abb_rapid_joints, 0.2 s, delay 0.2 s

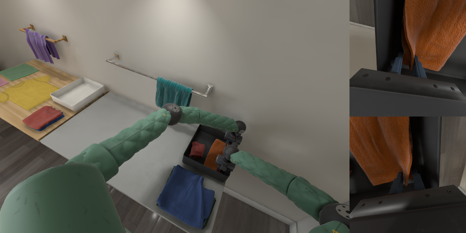R joints 94 18 -123 89 -86 58 52, 794 5 39, 0 0 -100, 30 -95 0, 26. L joints 83 13 -109 51 -82 69 -125, 1008 74 39, 0 0 -100, -31 95 0, 26. Torso joints 732. Base. Camera 159 -78 1011, 55 46 -70, 70 -71 9
T_ROB_R: MoveAbsJ [93.8,18.0,-122.9,89.5,-86.2,58.2,51.9], vmax, fine, tool0;
T_ROB_R: g_MoveTo 25.9;
T_ROB_L: MoveAbsJ [83.3,13.1,-109.4,50.9,-82.0,69.1,-124.6], vmax, fine, tool0;
T_ROB_L: g_MoveTo 25.9;
Set_torso [732.2];
Set_base [0.0,0.0,0.0];

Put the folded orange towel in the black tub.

T_ROB_R: MoveAbsJ [95.4,19.6,-122.0,90.9,-85.1,59.3,51.0], vmax, fine, tool0;
T_ROB_L: MoveAbsJ [85.0,12.7,-109.4,51.4,-81.4,70.7,-123.5], vmax, fine, tool0;
Set_base [0.0,0.1,0.0];
